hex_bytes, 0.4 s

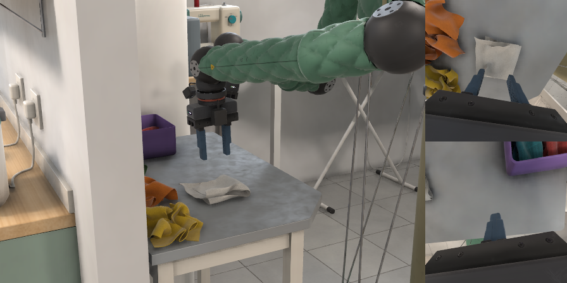R -1 458 1688, -21 97 -12, -51 0 86, 0. L -2 451 1377, 5 100 2, 90 -5 43, 50. Base. Camera 560, 0 30 96, 100 2 0

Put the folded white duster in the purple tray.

800800800800800800FFF8088B37E189080E8038B6800800800
